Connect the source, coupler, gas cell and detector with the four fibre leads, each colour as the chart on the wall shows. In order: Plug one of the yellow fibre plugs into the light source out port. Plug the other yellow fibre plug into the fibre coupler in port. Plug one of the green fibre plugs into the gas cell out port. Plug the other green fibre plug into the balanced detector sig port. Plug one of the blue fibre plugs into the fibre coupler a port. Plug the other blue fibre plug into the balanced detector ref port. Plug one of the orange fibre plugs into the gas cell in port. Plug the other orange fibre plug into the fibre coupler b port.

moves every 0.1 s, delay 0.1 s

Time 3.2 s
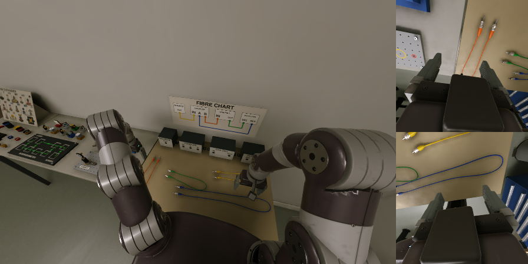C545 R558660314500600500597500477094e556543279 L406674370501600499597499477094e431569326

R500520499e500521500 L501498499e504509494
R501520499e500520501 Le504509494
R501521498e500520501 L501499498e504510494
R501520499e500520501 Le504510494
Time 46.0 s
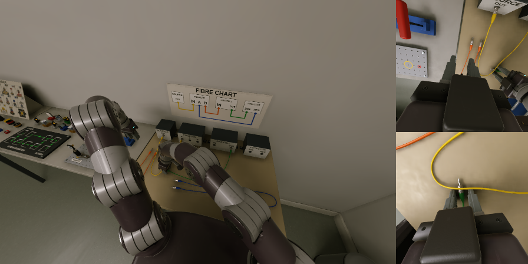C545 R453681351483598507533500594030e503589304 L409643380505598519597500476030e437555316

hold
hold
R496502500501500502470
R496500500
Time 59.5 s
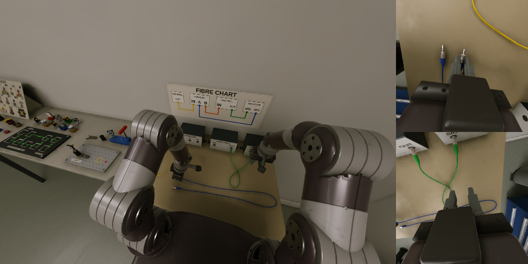C545 R576652345505598520597500476030e562547285 L473673337480598505525500597011e475552306

L506481542500523501500
L506489548500529500500
L507493549501533500500
L506496545501534500500
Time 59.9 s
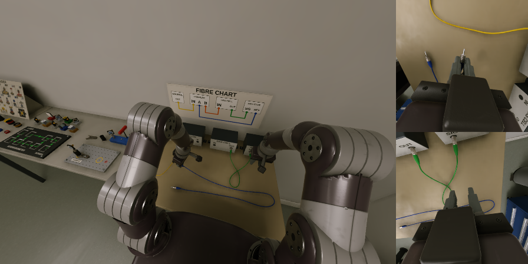C545 R576652345505598520597500476030e562548285 L475666355483598511557501582011e474553312

L506496540501535500500
L506497534501535500500
L506498530502536500500
L505500528501536500500
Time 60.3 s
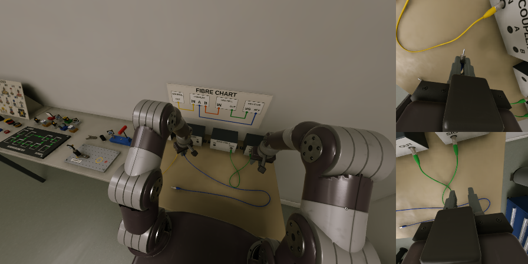C545 R576652345505598520597500476030e562547285 L478666371491598518590500543011e473555318

L505503527501535501500
L505507524501531501500
L506510521501526500500
L505512518500520500500
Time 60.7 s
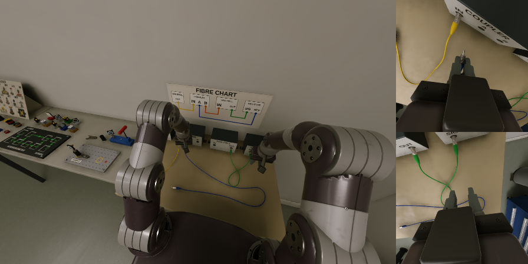C545 R576652345505598520597500476030e562547285 L481668383500598521600500497011e472560325

L504513515500515500500
L503510511501509500500
L502506506501505500500
L501502502
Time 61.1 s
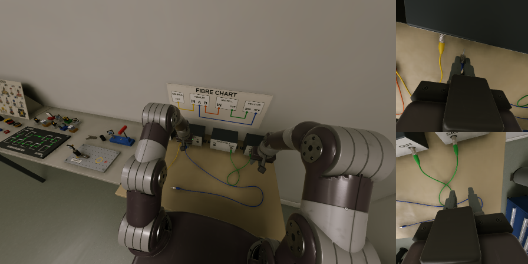C545 R576652345505598520597500476030e562547285 L482673389504598520598500478011e472566330

hold
hold
hold
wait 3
L502498501
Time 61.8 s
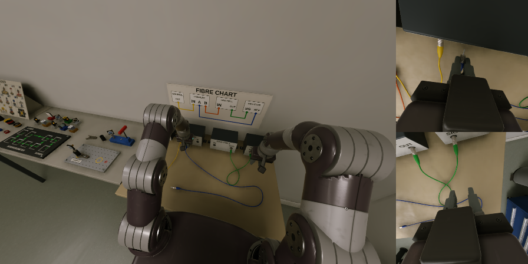C545 R576652345505598520597500476030e562547285 L482674389505598520597500477011e472566330

L504497503499501500500
L504497503
L503497502
L502498503
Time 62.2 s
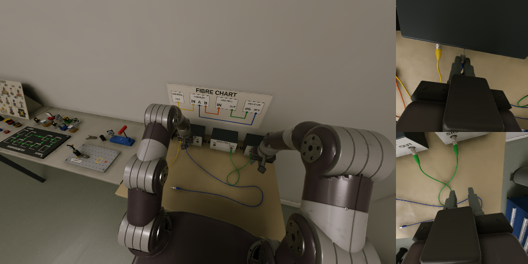C545 R576652345505598520597500476030e562547285 L484673391505598519597500476011e473567331

L501499504
L501499504
L501499504
L502499505
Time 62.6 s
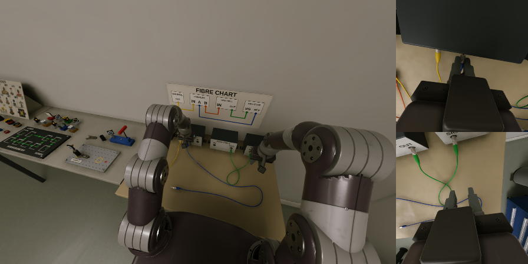C545 R576652345505598520597500476030e562547285 L485673393505598519597500476011e473568332

L501499505
L501500504
hold
hold
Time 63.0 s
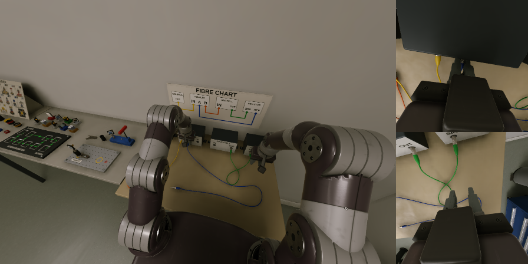C545 R576652345505598520597500476030e562547285 L485673394505598519597500476011e473569333

hold
L502499506501500500500
L503499512
L504500514
L504500514
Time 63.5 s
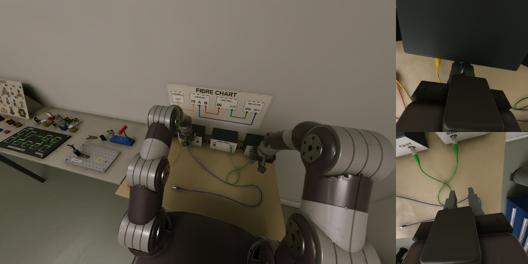C545 R576651345505598520597500476030e562548286 L486673397504598518597500476011e474571335

hold
hold
hold
L501499506
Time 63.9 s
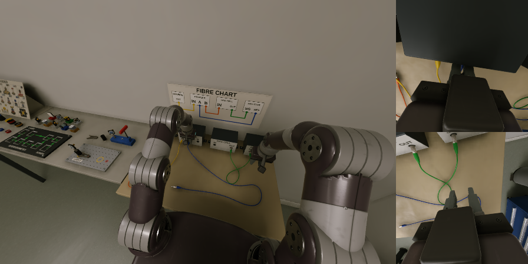C545 R576651346505598520597500476030e563548287 L486673398504598517597500476011e474572337

L500499500503500499500
L500499498
hold
hold
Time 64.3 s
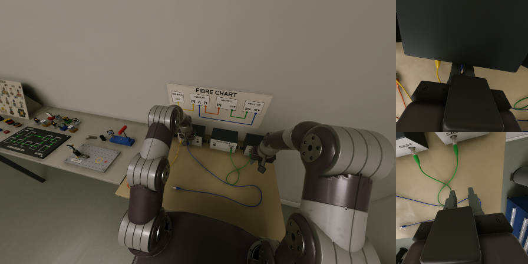C545 R576652345505598520597500476030e562548285 L485673396504598519597500476011e473570333

hold
R489501496500495500500 L500499499500500500519
R476503494500489500500 L500497499
R463504492500484500500 L499489496
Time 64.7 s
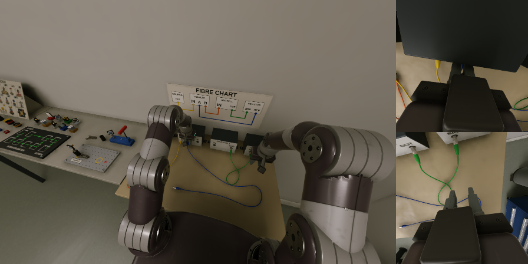C545 R572652344504598520598500481030e560547284 L485673396504598519597500476030e473570333

R455505491500481500500 L496480493
R449506489500478500500 L487474489
R447507488500476501500 L476473487
R446507488500476501500 L466479487
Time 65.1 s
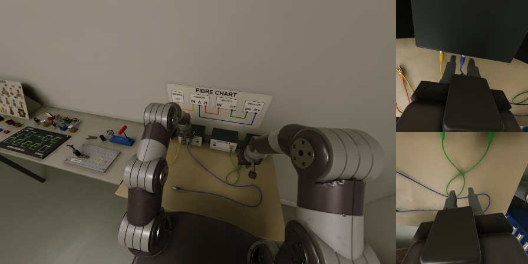C545 R553655341499598520600499510030e553547283 L482664393504598519597500476030e470562328

R445507489500475501500 L457486488
R445507488500475501500 L453492488
R445507488500476501500 L454493488
R446507488500476501500 L454492488
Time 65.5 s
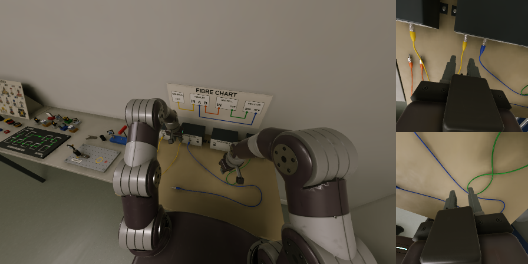C545 R531658336492598518590499544030e545548284 L464659388505598519597500476030e461557323

R445507488500476501500 L453492488
R446506487500476501500 L453493488
R446506488500476501500 L454493488
R446507487500476502500 L458493489
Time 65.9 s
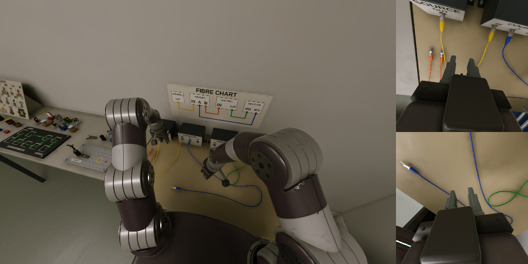C545 R508661331486598514570499572030e534551285 L445656383505598519597499476030e451555319

R446507487500475502500 L464494491
R449507488500476501500 L472495493
R453506489500479501500 L480496494
R459505490500482501500 L489497496
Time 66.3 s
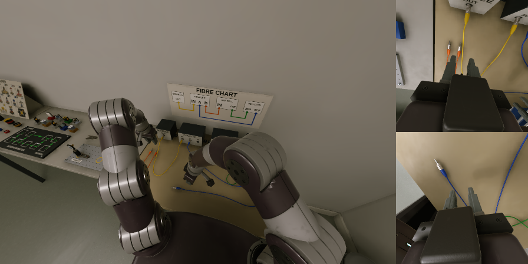C545 R486665327482598509541499591030e523557286 L431654380505598519597499476030e446554317

R467504492500485502500
R476503494500488501500
R484501495500492501500
R491500496500496501500
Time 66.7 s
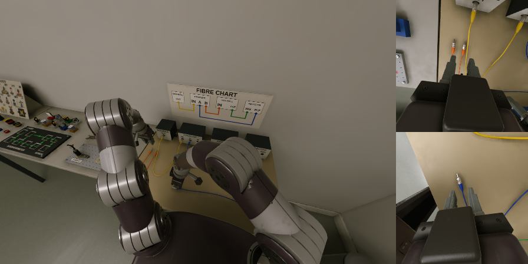C545 R473667324481598505522500598030e517560287 L429654380505598519597500476030e445554317

hold
hold
hold
hold
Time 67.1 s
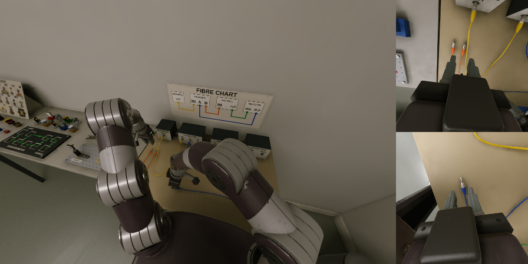C545 R472667323480598504520500598030e517561287 L429654380505598519597500476030e445554317

hold
hold
R502499499 L502498498
hold
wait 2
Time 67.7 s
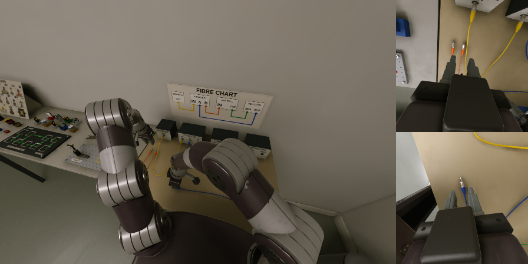C545 R472667323479598504520500598030e517560287 L429654380505598519597500476030e445554317

hold
R500508499500498500500
R501516500500496500500
R501521500500495500500
R501522500500496500500
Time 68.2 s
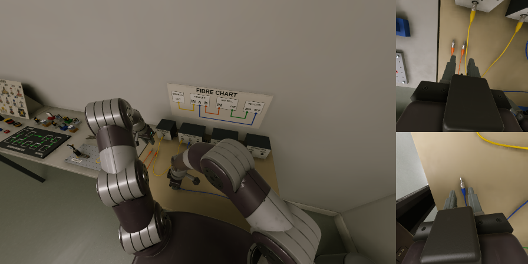C545 R472671323480598503516500599030e515564289 L429654380505598519597500476030e446554317

R501520499
R501516499500499500500
R500510499
R501507498
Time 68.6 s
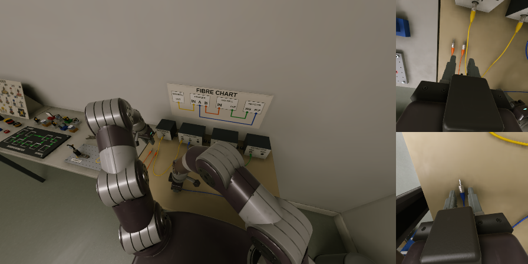C545 R472679324480598502513500599030e513569292 L429654380505598519597500476030e446554317

hold
R501500499
hold
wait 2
R501500499500500500470
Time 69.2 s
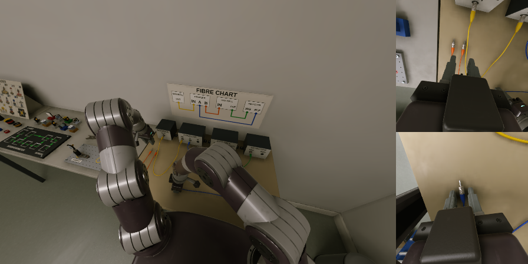C545 R472681324480598502513500599030e513570292 L429654380505598519597500476030e446554317

hold
hold
hold
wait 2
R503490500500504500500
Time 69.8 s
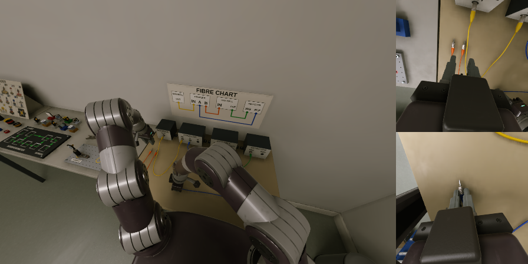C545 R472681324480598502513500599011e513570292 L429654380505598519597500476030e446554317

R507480501500510500500
R515470504500515500500
R524466506500519500500
R536472509500521500500
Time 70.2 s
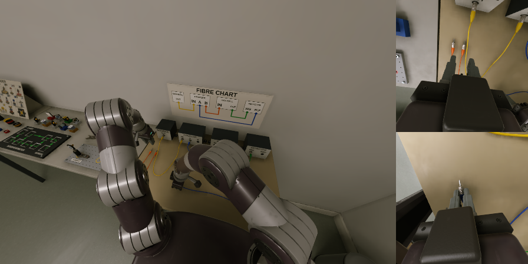C545 R477672325480598506529500596011e519561288 L429654380505598519597500476030e446554317

R546482511500521500500
R551491513500519499500e524485502 Le500501500
R554496513500518499500
R555498512500518499500
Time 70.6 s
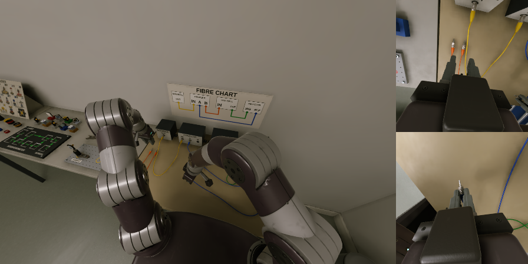C545 R495665330482598511555501583011e530554288 L429654380505598519597500476030e445554317

R555499512500518499500
R555498512500517499500
R556498512501518499500
R556499512501518499500
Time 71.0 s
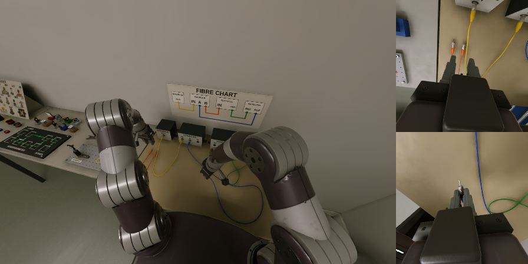C545 R518665336485598515575501567011e541552289 L429654380505598519597500476030e445554317

R555499512500517499500
R555498512500517499500
R556498512500518499500
R556499511500518498500
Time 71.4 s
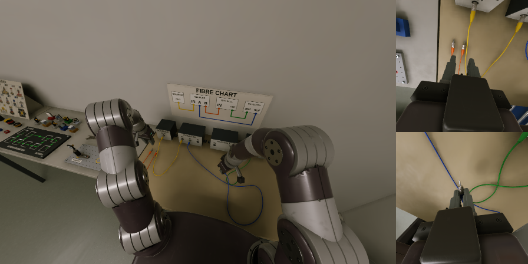C545 R540664341489598519589501546011e552552291 L429654380505598519597500476030e445555317

R555499511500518498500
R555498512500517499500
R555498512500517499500
R555498512501518499500
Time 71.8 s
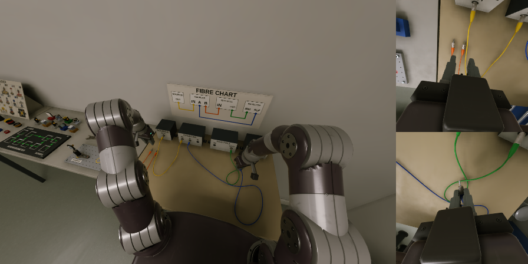C545 R563663347495598520598501522011e562553293 L429654380505598519597500476030e445554317

R555499511501518499500
R554499512500517499500
R553500513500517499500
R544506516500515499500
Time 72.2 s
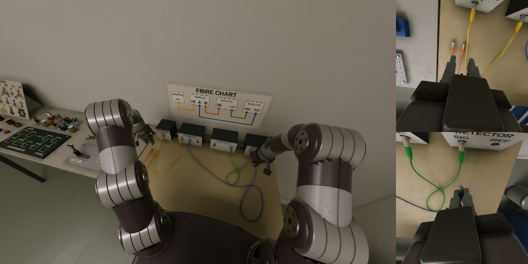C545 R585663352500598521600501496011e571557296 L429654380505598519597500476030e445554317

R532513518500513499500
R520516519501509499500
R510515516501506499500
R505512511
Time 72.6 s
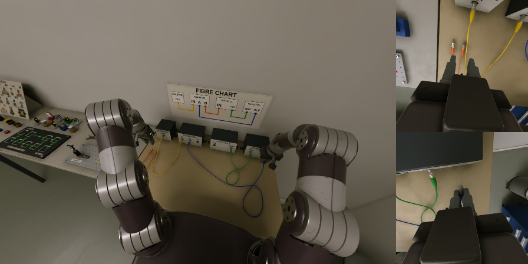C545 R597669360504598520598500479011e576565303 L429654379505598519597500476030e445554316

R502507507500502500500
R501503503
hold
hold
